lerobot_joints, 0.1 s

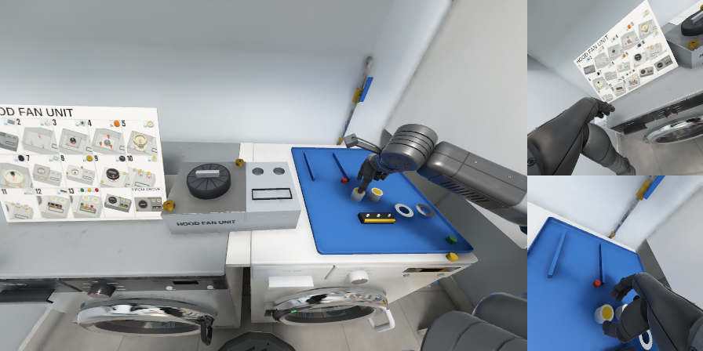R joints 139 93 -122 125 57 -91 78, 398 -470 74, 1 0 -100, 67 -74 0, 44, tips 15 18 125, 23 77 125, 6 76 125, -10 41 66, -22 39 60. L joints 125 100 -76 124 97 -92 20, 330 421 205, 0 0 -100, -100 9 0, 96, tips 15 12 123, 21 -106 124, 4 -106 125, -13 -107 122, -28 -104 102. Torso joints 205. Base. Head -20 35. Camera 140 -30 446, 69 -28 -67, -34 -94 5
{"right_j1.pos": 138.5, "right_j2.pos": 92.8, "right_j3.pos": -121.5, "right_j4.pos": 125.3, "right_j5.pos": 57.5, "right_j6.pos": -91.3, "right_j7.pos": 77.8, "right_grip.pos": 46, "right_thumb_x.pos": 14.8, "right_thumb_y.pos": 17.6, "right_thumb_z.pos": 124.7, "right_index_x.pos": 23.4, "right_index_y.pos": 76.5, "right_index_z.pos": 125.3, "right_middle_x.pos": 6.4, "right_middle_y.pos": 76.2, "right_middle_z.pos": 125.1, "right_ring_x.pos": -9.9, "right_ring_y.pos": 40.5, "right_ring_z.pos": 66.2, "right_little_x.pos": -21.7, "right_little_y.pos": 39.2, "right_little_z.pos": 59.7, "left_j1.pos": 124.8, "left_j2.pos": 100.1, "left_j3.pos": -75.6, "left_j4.pos": 123.6, "left_j5.pos": 97.0, "left_j6.pos": -91.8, "left_j7.pos": 19.8, "left_grip.pos": 100, "left_thumb_x.pos": 15.1, "left_thumb_y.pos": 12.0, "left_thumb_z.pos": 123.1, "left_index_x.pos": 21.1, "left_index_y.pos": -105.7, "left_index_z.pos": 124.2, "left_middle_x.pos": 4.0, "left_middle_y.pos": -106.2, "left_middle_z.pos": 125.3, "left_ring_x.pos": -12.5, "left_ring_y.pos": -106.9, "left_ring_z.pos": 121.5, "left_little_x.pos": -28.1, "left_little_y.pos": -104.4, "left_little_z.pos": 102.2, "t1.pos": 204.7, "forward.pos": 0.0, "left.pos": 0.0, "turn_left.pos": 0.0, "pan.pos": -20.1, "tilt.pos": 35.0}

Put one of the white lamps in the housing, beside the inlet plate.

{"right_j1.pos": 136.6, "right_j2.pos": 94.0, "right_j3.pos": -122.6, "right_j4.pos": 125.9, "right_j5.pos": 55.3, "right_j6.pos": -89.4, "right_j7.pos": 78.5, "right_grip.pos": 45, "right_thumb_x.pos": 14.9, "right_thumb_y.pos": 17.4, "right_thumb_z.pos": 124.7, "right_index_x.pos": 23.4, "right_index_y.pos": 76.6, "right_index_z.pos": 125.2, "right_middle_x.pos": 6.3, "right_middle_y.pos": 75.7, "right_middle_z.pos": 125.6, "right_ring_x.pos": -9.9, "right_ring_y.pos": 40.5, "right_ring_z.pos": 66.7, "right_little_x.pos": -21.4, "right_little_y.pos": 38.7, "right_little_z.pos": 59.0, "left_j1.pos": 124.8, "left_j2.pos": 100.1, "left_j3.pos": -75.6, "left_j4.pos": 123.6, "left_j5.pos": 97.0, "left_j6.pos": -91.8, "left_j7.pos": 19.8, "left_grip.pos": 100, "left_thumb_x.pos": 15.1, "left_thumb_y.pos": 12.0, "left_thumb_z.pos": 123.1, "left_index_x.pos": 21.1, "left_index_y.pos": -105.6, "left_index_z.pos": 124.2, "left_middle_x.pos": 4.0, "left_middle_y.pos": -106.2, "left_middle_z.pos": 125.3, "left_ring_x.pos": -12.5, "left_ring_y.pos": -106.9, "left_ring_z.pos": 121.5, "left_little_x.pos": -28.1, "left_little_y.pos": -104.4, "left_little_z.pos": 102.2, "t1.pos": 204.7, "forward.pos": 0.0, "left.pos": 0.0, "turn_left.pos": 0.0, "pan.pos": -20.0, "tilt.pos": 35.0}
